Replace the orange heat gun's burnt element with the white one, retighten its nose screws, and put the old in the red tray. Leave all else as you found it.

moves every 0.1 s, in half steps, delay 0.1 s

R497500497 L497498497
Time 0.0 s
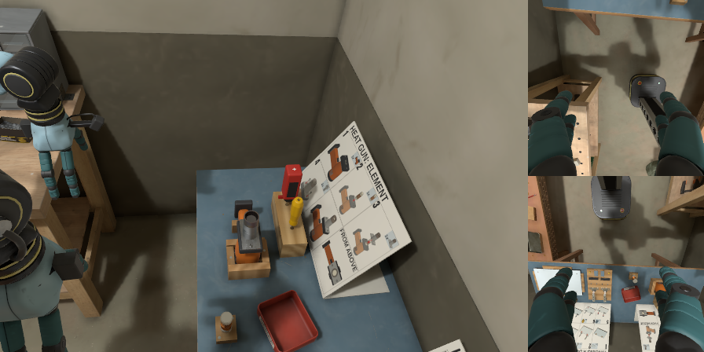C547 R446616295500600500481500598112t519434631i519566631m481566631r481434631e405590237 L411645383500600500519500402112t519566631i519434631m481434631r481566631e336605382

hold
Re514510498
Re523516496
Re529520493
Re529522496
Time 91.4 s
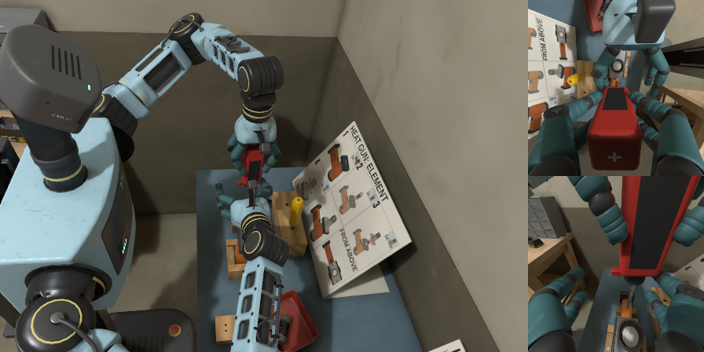C547 R500668392476534591597500526086t519450631i519552631m481549631r481450631e498654267 L505648397500600497402499478033t519524630i519475630m481474631r481526631e465611462

R542488419
R543486386i500499500 L498502491503500500500
R540486362i500501500e437498412 L497514481504500499500
R539486352e431488411 L497524473507500499500
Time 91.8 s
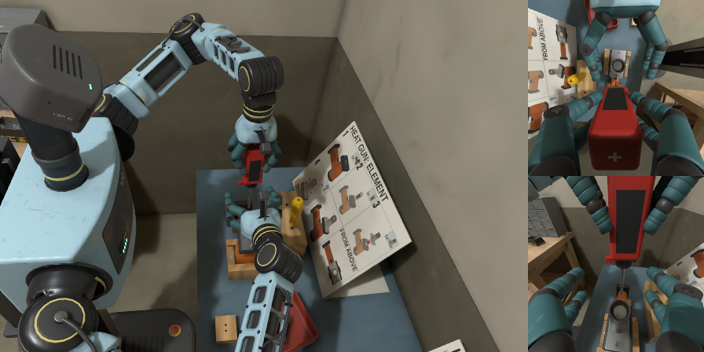C547 R506667383476534591597500526082t519450631i519549631m481549631r481450631e493656261 L506649398500600497402500478033t519524630i519475630m481474631r481526631e465611461

R539486352 L499530474506502497500
R535486363 L500526482506502497500
R532488383 L498520491
R523490409 L497514497
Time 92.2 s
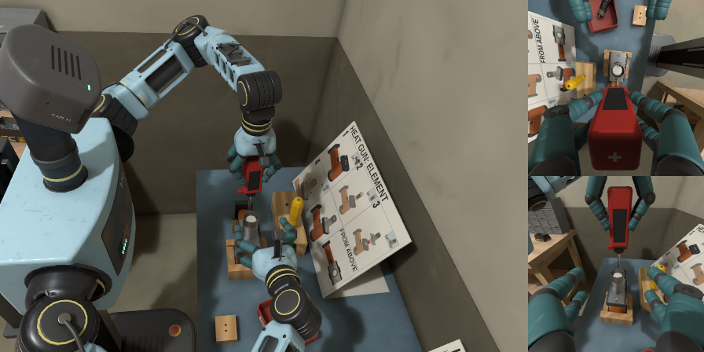C547 R513665359476534591597500525083t519450631i519550631m481549631r481450631e482654247 L506653394501600500402501479033t519524630i519475630m481474631r481526631e467611459

R515494436 L497510500
R508496461
L497502500
hold
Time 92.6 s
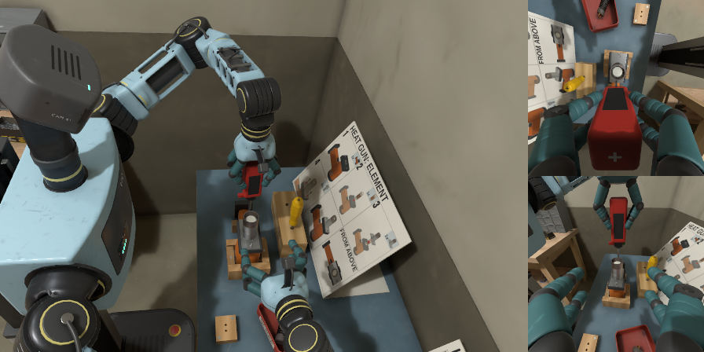C547 R516663347476534591597500526083t519450631i519550631m481549631r481450631e476652242 L506655393502600501402502479033t519524630i519475630m481474631r481526631e468612459

hold
L496498501
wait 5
L497498503t499479492i501535483r501462480
hold
hold
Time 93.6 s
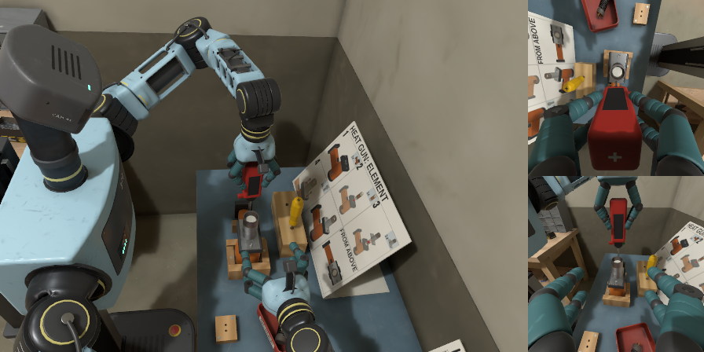C547 R516663346476534591597500526083t519450631i519550631m481549631r481450631e476652242 L506656393501600501402502479033t519524630i519475630m481474631r481526631e468612459

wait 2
L497500503
L497504503
L497506503
L497508503
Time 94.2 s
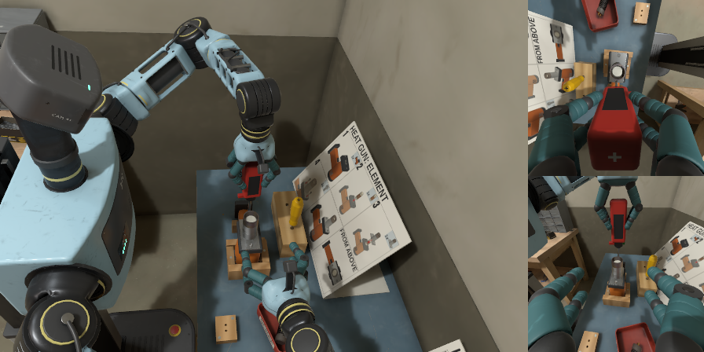C547 R516663346476534591597500526083t519450631i519550631m481549631r481450631e476652242 L506656394501600501402502479033t519524630i519475630m481474631r481526631e468612459

L499510501
L499510501
L497510500t499479493i501535484m501537481
L497510500
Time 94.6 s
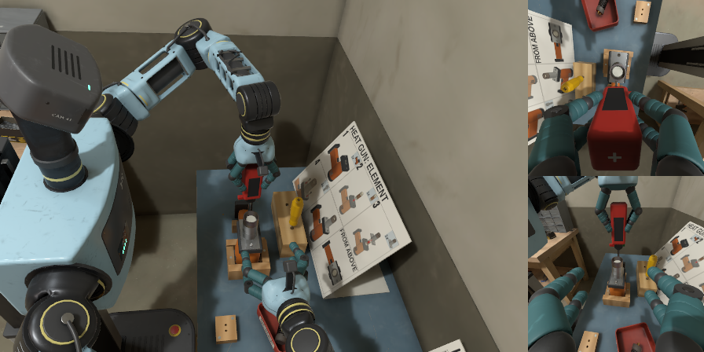C547 R516663346476534591597500526083t519450631i519550631m481549631r481450631e476652242 L506658394502600501402502479033t519524630i519475630m481474631r481526631e468613460

hold
hold
L500508503
hold
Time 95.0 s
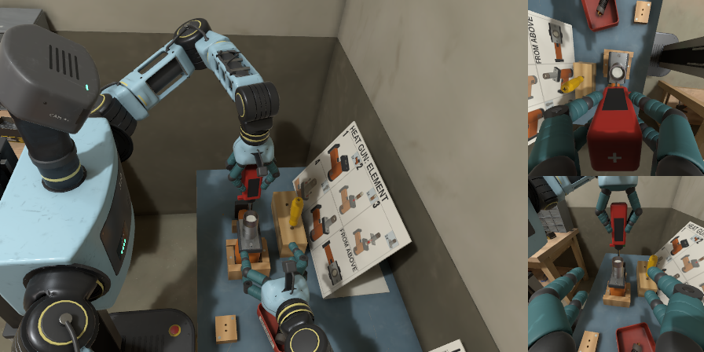C547 R516663345476534591597500526083t519450631i519550631m481549631r481450631e476652242 L505658393502600501402502479033t519524630i519475630m481474630r481526630e468613460

L497506503499502501500
hold
hold
hold
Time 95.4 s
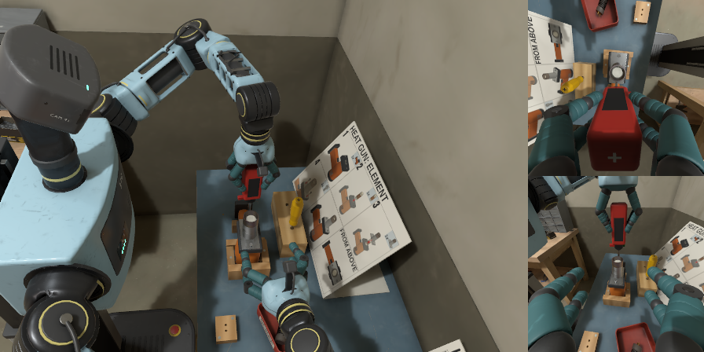C547 R516663346476534591597500526083t519450631i519550631m481549631r481450631e476652242 L506658394502600501402502479033t519524630i519475630m481474630r481526630e468613460

L499508501
hold
L499506501
Li501535484m501538480r501462481
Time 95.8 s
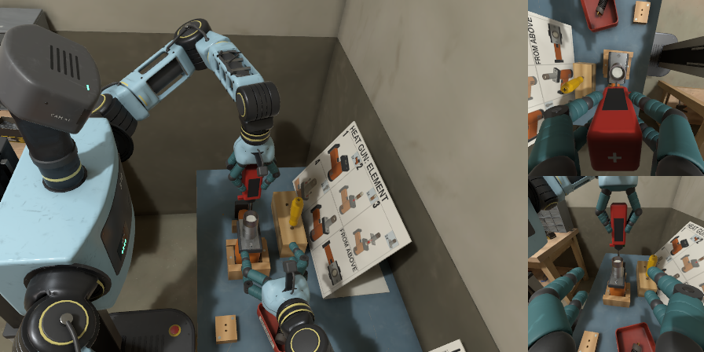C547 R516663346476534591597500526083t519450631i519550631m481549631r481450631e476652242 L506658394502600500402502479033t519524630i519475630m481474630r481526630e468614460

L499506501501502501500
hold
hold
L496508501
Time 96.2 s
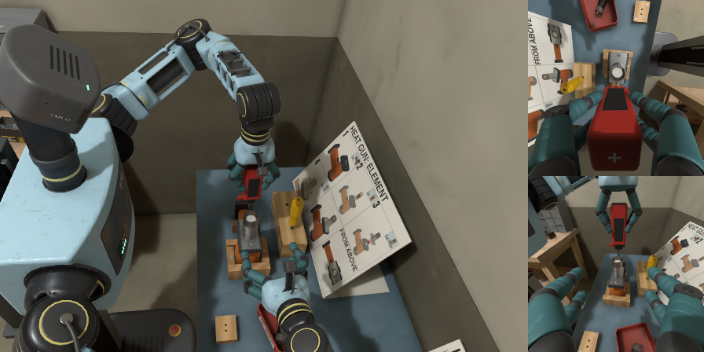C547 R516663346476534591597500526083t519450631i519550631m481549631r481450631e476652242 L506658394501600501402501480033t519524630i519475630m481474630r481526631e468614460

hold
L497506503
hold
L499506501500502500500
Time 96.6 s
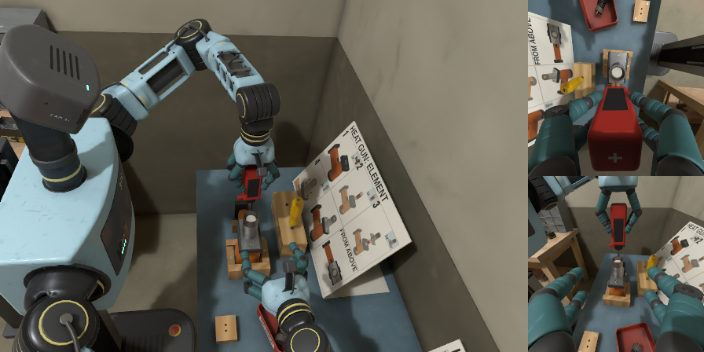C547 R516663346476534591597500526083t519450631i519550631m481549631r481450631e476652242 L506658394501600501402502480033t519524630i519475630m481474630r481526631e468614460

hold
hold
hold
L497506503
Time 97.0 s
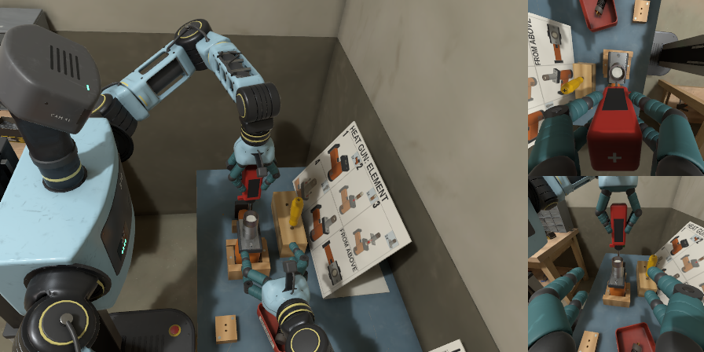C547 R516663346476534591597500526083t519450631i519550631m481549631r481450631e476652242 L506659394501600501402502481033t519524630i519475630m481474630r481526631e468614460

hold
L497508503
hold
hold
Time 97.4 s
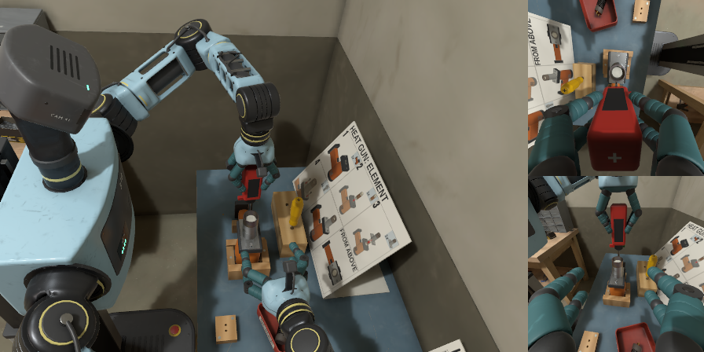C547 R516663346476534591597500526083t519450631i519550631m481549631r481450631e476652242 L506659394502600501402502481033t519524630i519475630m481474630r481526631e468614460

L499506501500502500500
hold
L499506501
hold
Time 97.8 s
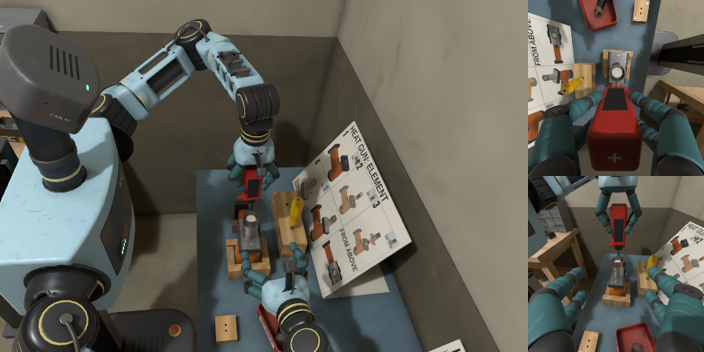C547 R516663346476534591597500526083t519450631i519550631m481549631r481450631e476652242 L506659394502600501402502481033t519524630i519475630m481474630r481526631e468614460

hold
L496508501
hold
hold
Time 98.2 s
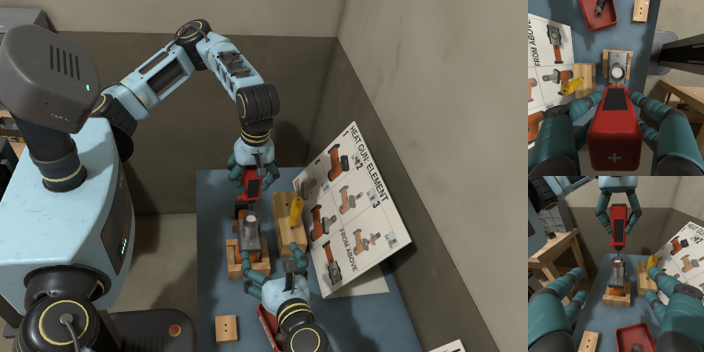C547 R516663346476534591597500526083t519450631i519550631m481549631r481450631e476652242 L506659394502600501402502482033t519524630i519475630m481474630r481526631e468614460

L499506501
L499506501500502500500
hold
L499508501
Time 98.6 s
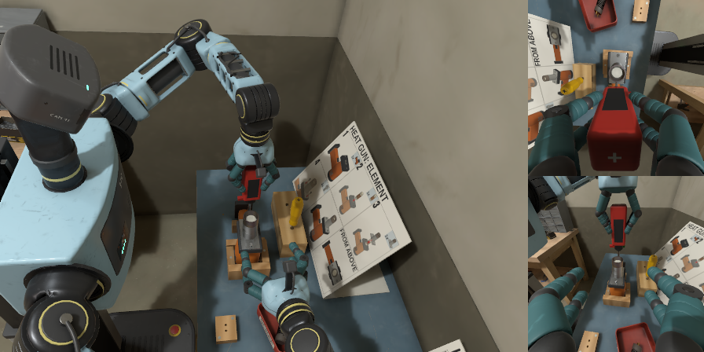C547 R516663346476534591597500526083t519450631i519550631m481549631r481450631e476652242 L506659394502600501402502482033t519524630i519475630m481474630r481526631e468614460

hold
hold
hold
L499506501
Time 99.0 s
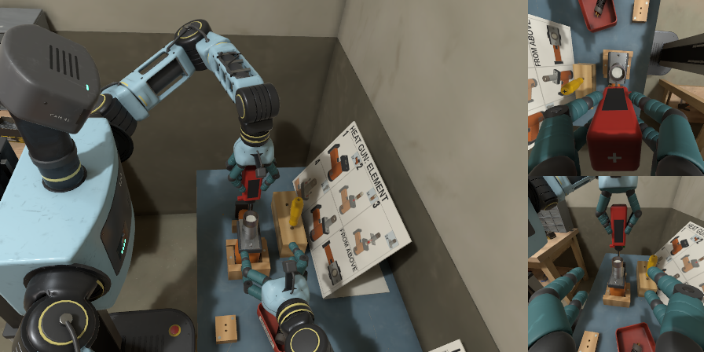C547 R516663346476534591597500526083t519450631i519550631m481549631r481450631e476652242 L506659394502600501402502482033t519524630i519475630m481475630r481526631e468614460

hold
hold
L499508501
R500500500
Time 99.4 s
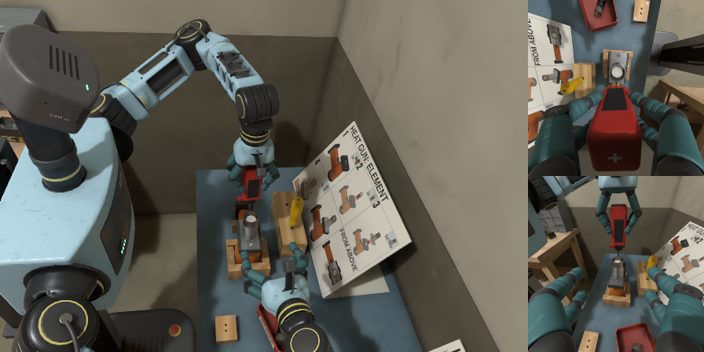C547 R516663346476534591597500526083t519450631i519550631m481549631r481450631e476652242 L506659394502600501402502481033t519524630i519475630m481475630r481526631e468614460

L499506501501506501500
R499500501 L499498501500500500500
hold
hold
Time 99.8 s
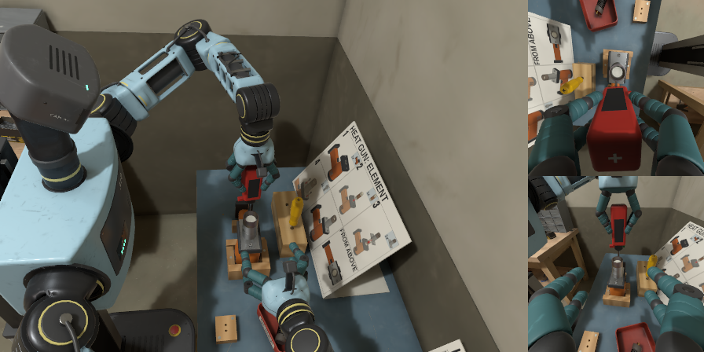C547 R516663345476534591597500526083t519450631i519550631m481549631r481450631e476652242 L506659394501600501402501480033t519524630i519475630m481475630r481526631e468614460

hold
Lt500480493r500461479
hold
L497498500500496500500
L497496500500486500500
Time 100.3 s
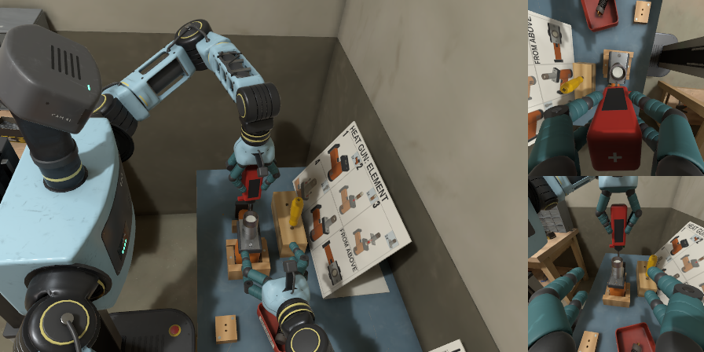C547 R516663346476534591597500526083t519450631i519550631m481549631r481450631e476652242 L506659394501600500402501478032t520524630i519475630m481475630r481526630e468614460

L497486500501484499500
L497472500
L485462498
L468464491
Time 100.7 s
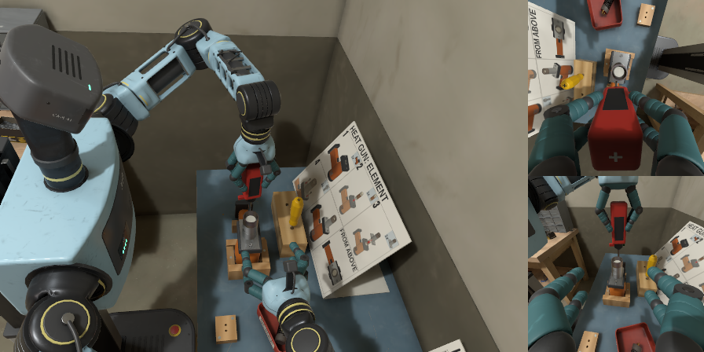C547 R516663346476534591597500526083t519450631i519550631m481549631r481450631e476652242 L505656394502600501404502472032t520524630i519475630m481475630r481526630e468613459

L453474469
L451486442
L469494420500502500500
L496496406499504501500e543476429
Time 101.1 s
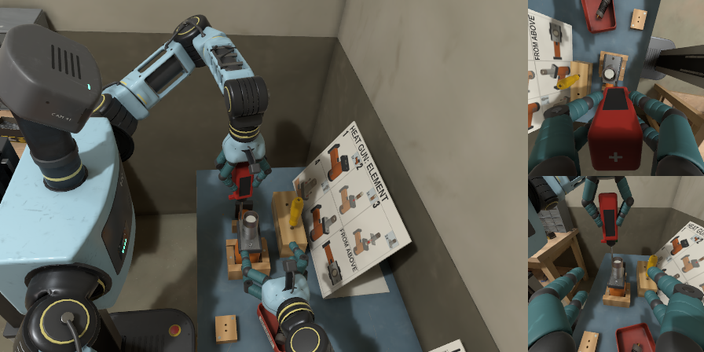C547 R516663346476534591597500526083t519450631i519550631m481549631r481450631e476652242 L499653388502600501404502472032t520524630i519475630m481475630r481526630e468610458

L530498419499508501500e543484429
L552500445500514500500
L552504474500514500500
R497498503 L539510492
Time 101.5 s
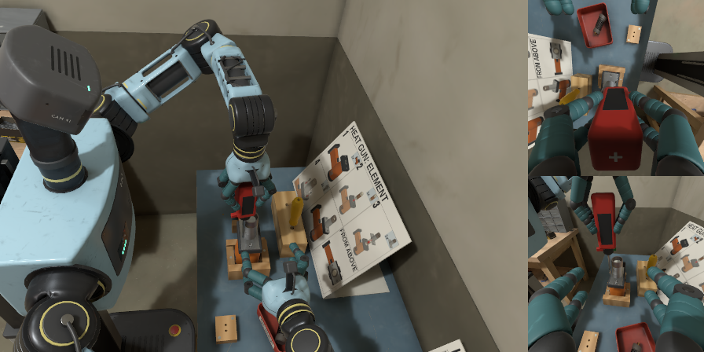C547 R517663345476534591597500526083t519450631i519550631m481549631r481450631e476652242 L504653376501600501403502476032t520524630i519475630m481475630r481526630e475608447

L520512501499506499500
L507510502
L500506500
hold
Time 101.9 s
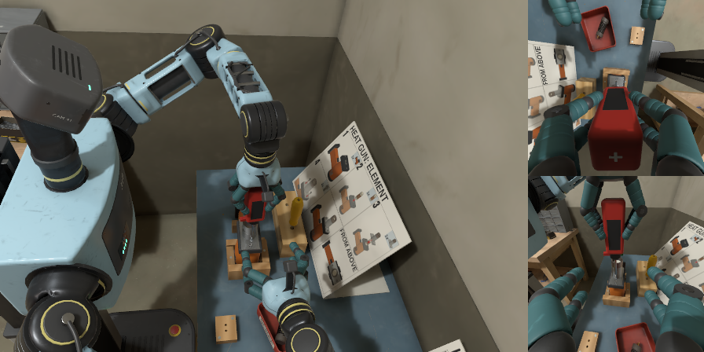C547 R516663346476534591597500526083t519450631i519550631m481549631r481450631e476652242 L508655375502600501402502480032t520524630i519475630m481475630r481526630e477609445

L499502501
hold
hold
hold
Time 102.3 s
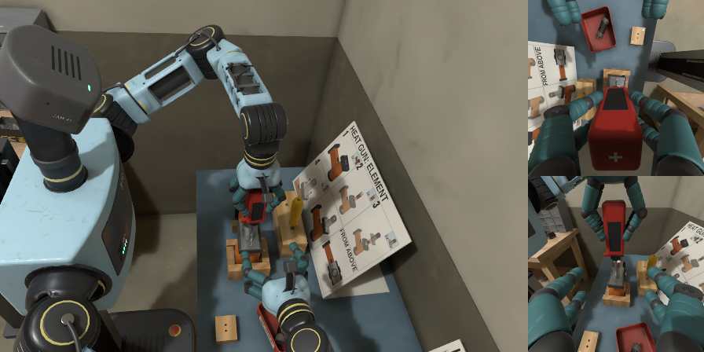C547 R516663346476534591597500526083t519450631i519550631m481549631r481450631e476652242 L508656375502600501402502480032t520524630i519475630m481475630r481526630e477609445

hold
L494500500
L496504498
L496506498
L496508498
L496510501
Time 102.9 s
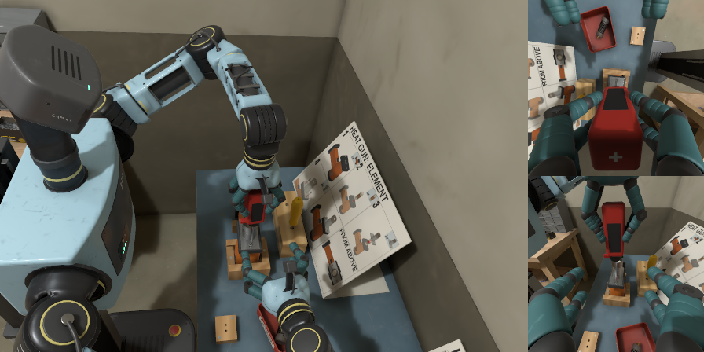C547 R516663346476534591597500526083t519450631i519550631m481549631r481450631e476652242 L508657375502600501402502480032t520524630i519475630m481475630r481526630e477610445

L496510501
L497510503
L497512503t499480494i501534484m501537480r501462480
L500510503
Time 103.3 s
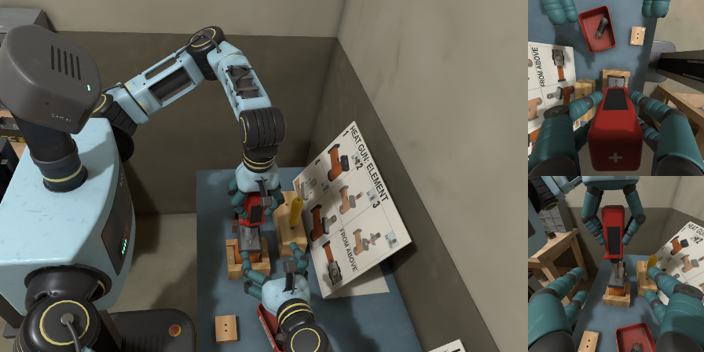C547 R516663346476534591597500526083t519450631i519550631m481549631r481450631e476652242 L508658375502600501402502480032t520524630i519475630m481475630r481526630e477610445

L500508503
L500506503500502500500
Li501534484m501537480r501461480
Li501534484m501537480r501461480
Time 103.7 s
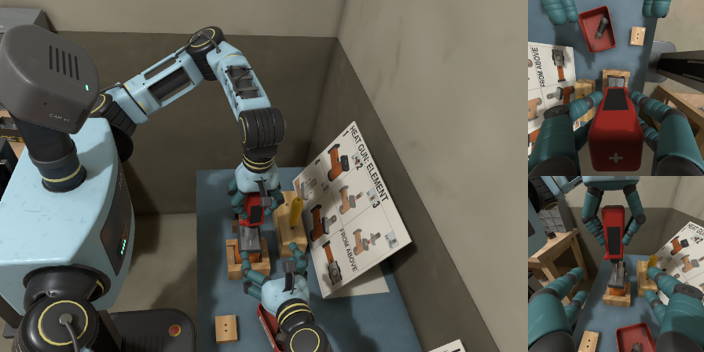C547 R516663345476534591597500526083t519450631i519550631m481549631r481450631e476652242 L508658375502600501402502480032t519524630i519476630m481475630r481526630e478610445

Li501534485m501537480r501461480
hold
Li501534485m501537480r501461480
L500506503i501534484m501537480r501461480
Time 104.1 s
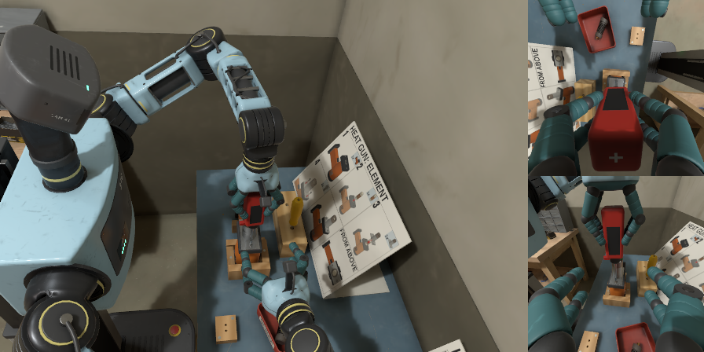C547 R516663346476534591597500526083t519450631i519550631m481549631r481450631e476652242 L508658375502600501402502481032t519524630i519476630m481475630r481526630e478610445

Li501534485m501537480r501461480
Li501534485m501537480r501461480
L498506504500502500500i501534485m501537480r501461480
Li501534485m501537480r501461480
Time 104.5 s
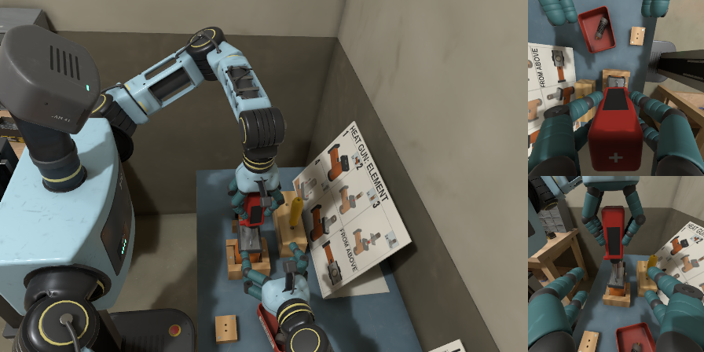C547 R516663346476534591597500526083t519450631i519550631m481549631r481450631e476652242 L508658375502600501402502481032t519524630i519476630m481475630r481526630e478610445

Li501534485m501537480r501461480
L499506501i501534485m501537480r501461480
Li501534485m501537480r501461480
L499508501i501534485m501537480r501461480
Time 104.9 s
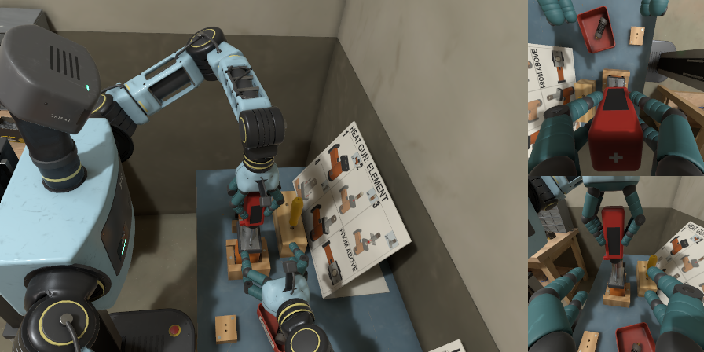C547 R516663346476534591597500526083t519450631i519550631m481549631r481450631e476652242 L508658375502600500402502482032t519524630i519476630m481475630r481526630e478611445

Li501534485m501537480r501461480
L498506504i501534485m501537480r501461480
Li501534485m501537480r501461480
Li501534485m501537480r501461480
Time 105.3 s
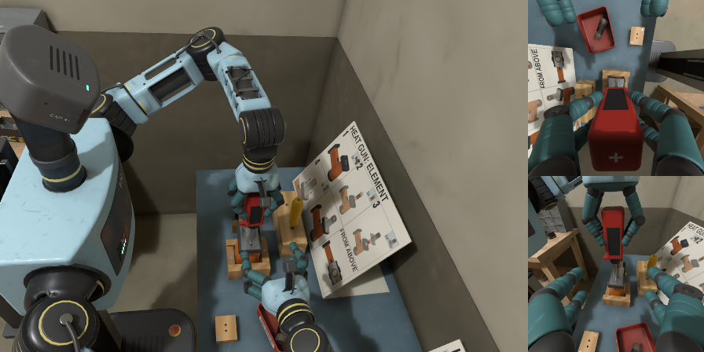C547 R516663345476534591597500526083t519450631i519550631m481549631r481450631e476652242 L508658375502600500402502482032t519524630i519476630m481475630r481526630e478611445

L500506503500502500500i501534485m501537480r501461480
Li501534485m501537480r501461480
Li502534485m501537480r501461480
Li502534485m501537480r501461480
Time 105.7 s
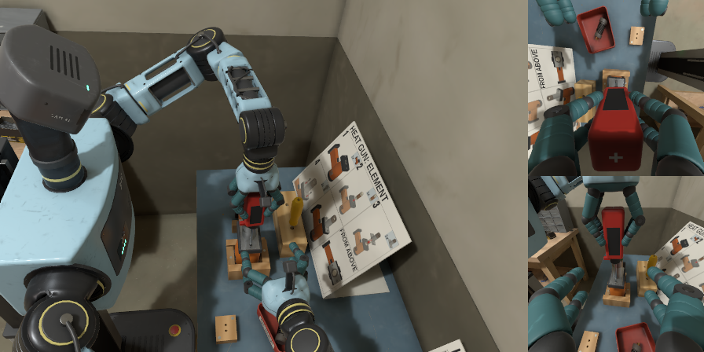C547 R516663346476534591597500526083t519450631i519550631m481549631r481450631e476652242 L508658375502600500402502482032t519524630i519476630m481475630r481526630e478611445

L497506503i502534485m501537480r501461480
Li502534485m501537480r501461480
Li502534485m501537480r501461480
L500508503i502534485m501537480r501461480
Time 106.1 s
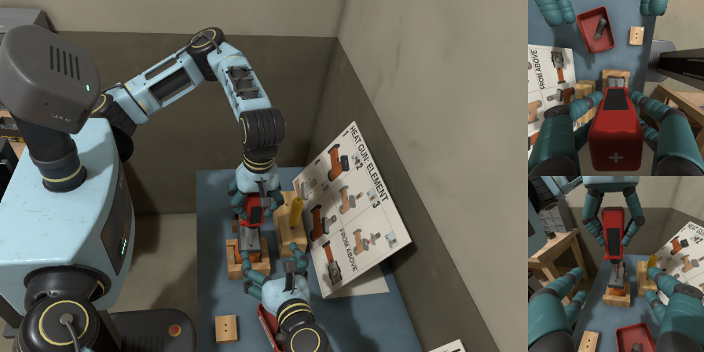C547 R516663346476534591597500526083t519450631i519550631m481549631r481450631e476652242 L508658375502600500402502482032t519524630i519476630m481475630r481526630e478611445

L500506503i502534485m501537480r501461480
Li502534485m501537480r502461480
L499506501501502501500i502534485m502537480r502461480
Li502534485m502537480r502461480
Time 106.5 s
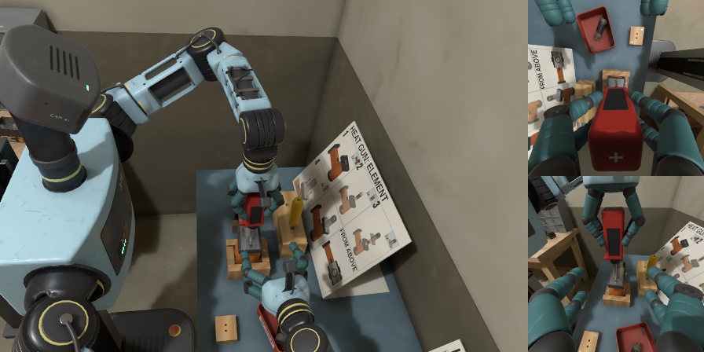C547 R516663345476534591597500526083t519450631i519550631m481549631r481450631e476652242 L508659375502600500402502482032t519524630i519476630m481475630r481526630e478611445

Li502534485m502537480r502461480
L498506504i502534485m502537480r502461480
Li502534485m502537480r502461480
Li502534485m502537480r502461480
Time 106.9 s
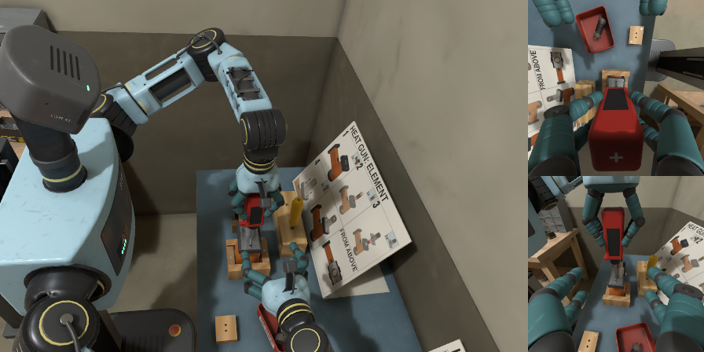C547 R516663345476534591597500526083t519450631i519550631m481549631r481450631e476652242 L508659375501600501401501483032t519524630i519476630m481475630r481526630e478611445

L497508503i502534485m502537480r502461480
Li502534485m502537480r502461480
L499506501501502499500i502534485m502537480r502461480
Li502534485m502537480r502461480
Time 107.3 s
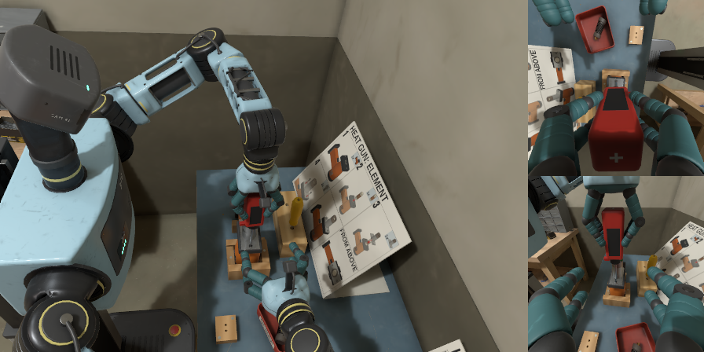C547 R516663345476534591597500526083t519450631i519550631m481549631r481450631e476652242 L508659375501600501401501483032t519524630i519476630m481475630r481526630e478611445

Li502534485m502537480r502461480
L498506504i502534485m502537480r502461480
L498508504i502534485m502537480r502461480
Li502534485m502537480r502461480
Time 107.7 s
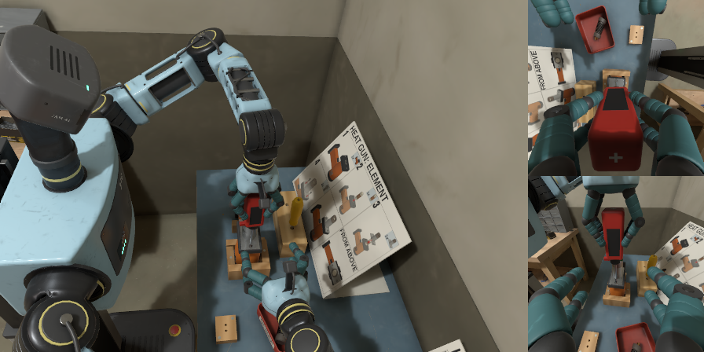C547 R516663345476534591597500526083t519450631i519550631m481549631r481450631e476652242 L508659375502600501401502484032t519524630i519476630m481475630r481526630e478611445

Li502534485m502537480r502461480
Li502534485m502537480r502461480
L499506501500502500500i502534485m502537480r502461480
Li502534485m502537480r502461480
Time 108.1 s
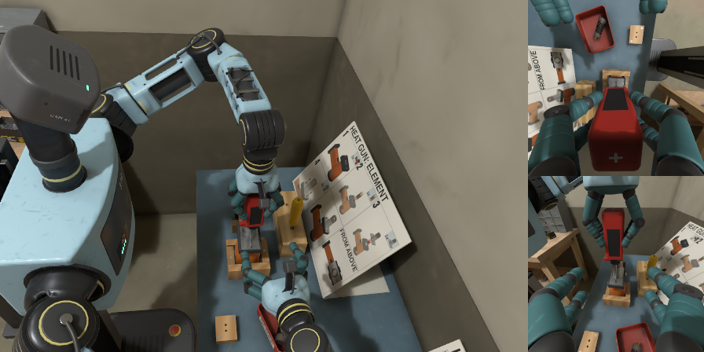C547 R516663345476534591597500526083t519450631i519550631m481549631r481450631e476652242 L508659375502600501401502484032t519524630i519476630m481475630r481526630e478611445

Li502534485m502537480r502461480
Li502534485m502537480r502461480
Li502534485m502537480r502461480
Li502534485m502537480r502461480
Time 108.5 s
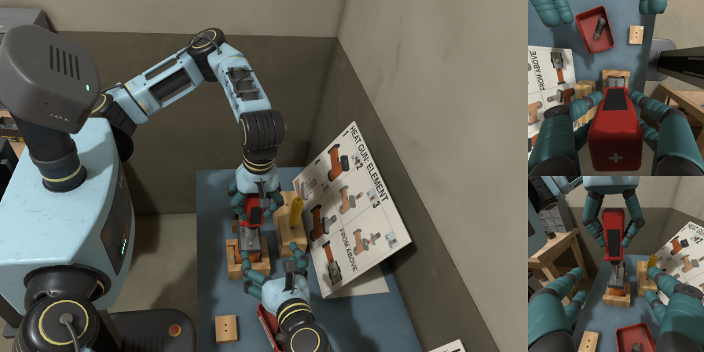C547 R516663346476534591597500526083t519450631i519550631m481549631r481450631e476652242 L508659375502600501401502484032t519524630i519475630m481475630r481527630e478611445

Li502534485m502536480r502461480
Li502534484m502536480r502461480
Lt498480493i502534484m502536480r502461480
L499498501500500500500i502534484m502536480r502461480
Li502534485m502536481r502461480
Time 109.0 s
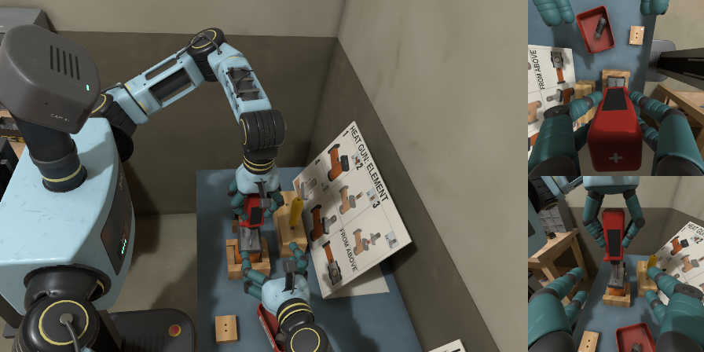C547 R516663346476534591597500526083t519450631i519550631m481549631r481450631e476652242 L508659375502600500402502483032t519524630i519475630m481475630r481527630e478611445

Li502534485m502536481r502461480
Li502534484m502537480r502460479
Li502534484m502537480r502460479
L496498501501500499500i502534484m502537480r502460479
L499498501501490499500i502534484m502537480r502460479
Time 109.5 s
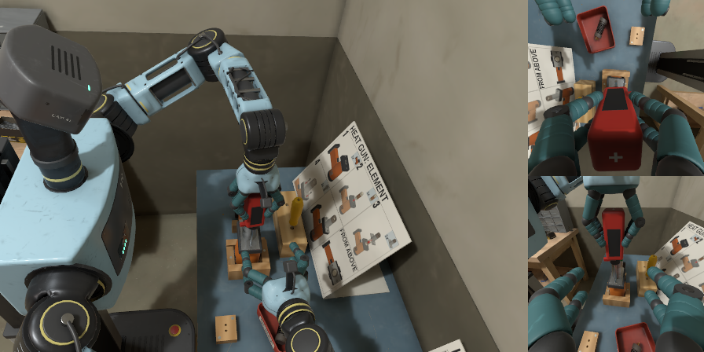C547 R516663346476534591597500526083t519450631i519550631m481549631r481450631e476652242 L508659375501600500402501481032t519524630i519475630m481475630r481527630e478611445

L499488501500486500500i502534484m502537480r502460479
L499466501500488500500i502534485m502537480r502461479
L496438501i502534485m502537480r502461479
L496410501i502534485m502537481r502461480
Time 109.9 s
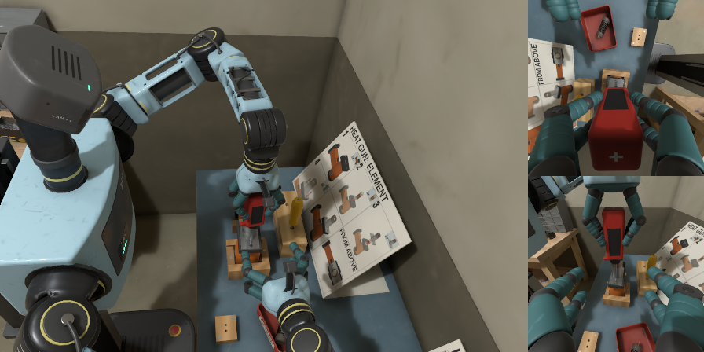C547 R517663346476534591597500526083t519450631i519550631m481549631r481450631e476652242 L508658375501600500403501475032t519524630i519476630m481475630r481526630e478610445

L497396506i502534485m502537481r502461480
L502396514i502534485m502537480r502461480
L514414536500504500500i502534485m502537480r502461480e483474502
L530444572500508500500i502534485m502537481r502461480e480492526
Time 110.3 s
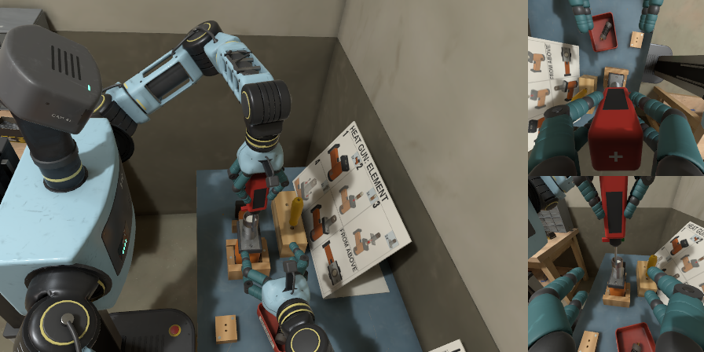C547 R516663345476534591597500526083t519450631i519550631m481549631r481450631e476652242 L508643375501600500403502475032t519524630i519476631m481475630r481526630e476606443

L545478607501510499500i502534485m502537481r502461480e478514550
L555514630501512499500i502534485m502537481r502461480e478534565
L558548636501514499500i502534485m502537481r502461480e479548570
L553584625500514500500i502534485m502537481r502461480e479560570
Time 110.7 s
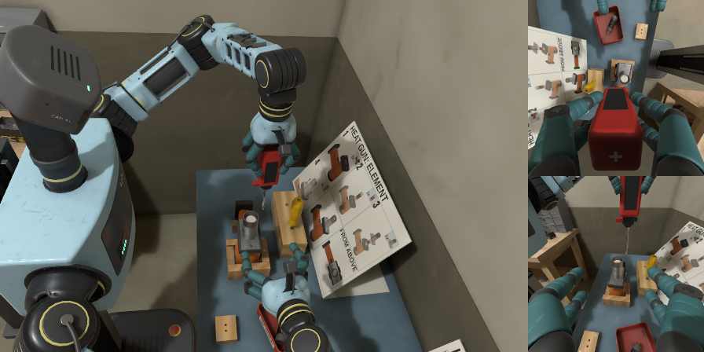C547 R516663345476534591597500526083t519450631i519550631m481549631r481450631e476652242 L515637389502600500402502479032t519524630i519476631m481475630r481526630e473606449

L548608610500516500500i502534485m502537481r502461480e481564563
L550618603501516499500i502534485m502537481r502461480e483564553
L556612601501516499500i502534485m502537481r502461480e488558540
L561596598501514499500i502534485m502537481r502461480
